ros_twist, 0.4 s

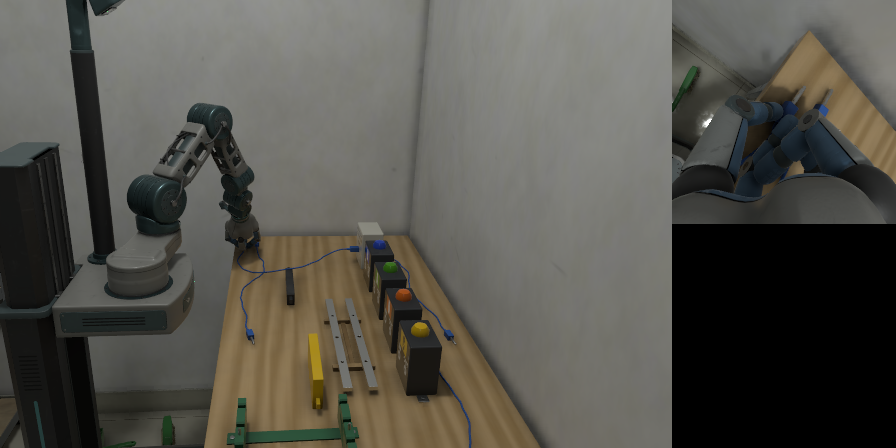R 285 574 19, 4 54 -84, 100 -7 0, 10, tips 0 -15 157, -23 0 99, 0 14 158, 10 0 138. Base. Camera 373 -1263 770, 12 93 -34, 99 -11 4

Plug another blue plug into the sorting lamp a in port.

twist: {linear: {x: 0.003, y: -0.008, z: 0.054}, angular: {x: 0.00, y: 0.00, z: -0.01}}
gripper: {position: 0.000}
thumb: {thumb_x: 0.000, thumb_y: 0.000, thumb_z: 0.000}
index: {index_x: 0.000, index_y: 0.000, index_z: 0.000}
middle: {middle_x: 0.000, middle_y: 0.000, middle_z: 0.000}
ring: {ring_x: 0.000, ring_y: 0.000, ring_z: 0.000}
cmd_vel: {linear: {x: 0.000, y: 0.000}, angular: {z: 0.000}}
